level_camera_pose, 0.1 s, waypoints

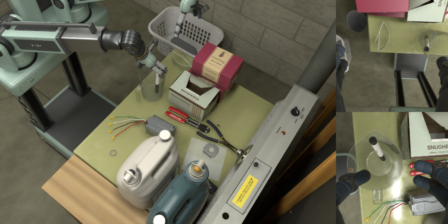R -37 1043 830, 31 92 23, 79 -11 -60, 59, tips 0 -39 138, 12 37 139, -12 38 139. L 95 933 976, 1 100 0, -60 0 -80, 126, tips 0 75 145, 12 -74 147, -12 -74 147. Camera 1256, 2 86 51, 100 -2 0
R491761458531592523579489440059t500500500i500500500m500500500 L524733494501600500440500420126t500500500i500500500m500500500

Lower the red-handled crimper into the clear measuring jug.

R495765452527595519592481465059
